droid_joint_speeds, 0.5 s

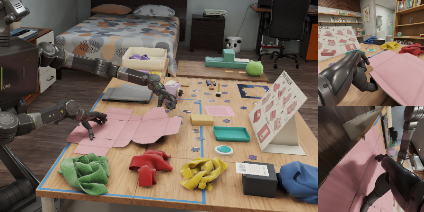R joints 74 9 -90 98 48 -39 -28, 424 194 739, 53 27 -80, -40 92 5, 96, tips 13 -37 105, 21 129 107, 4 130 108, -13 131 105, -31 125 84. L joints 55 63 -45 56 142 -44 -44, 624 470 807, 33 -61 -72, -92 -2 -40, 27, tips 15 -18 107, 16 -76 108, 6 -43 74, -10 -41 66, -21 -39 60. Torso joints 180. Base. Camera 1499 -1043 1523, -48 80 -37, 85 53 4

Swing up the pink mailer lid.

[0.00, 0.00, 0.00, 0.00, 0.00, 0.00, 0.00, 0.00, 0.000, 0.000, 0.000, 0.000, 0.000, 0.000, 0.000, 0.000, 0.000, 0.000, 0.000, 0.000, 0.000, 0.000, 0.000, -0.49, 0.39, 0.46, 0.72, 0.01, 0.23, 0.41, 0.73, 0.000, 0.000, 0.000, 0.000, 0.000, 0.000, 0.000, 0.000, 0.000, 0.000, 0.000, 0.000, 0.000, 0.000, 0.000, 0.000, 0.000, 0.000, 0.000]
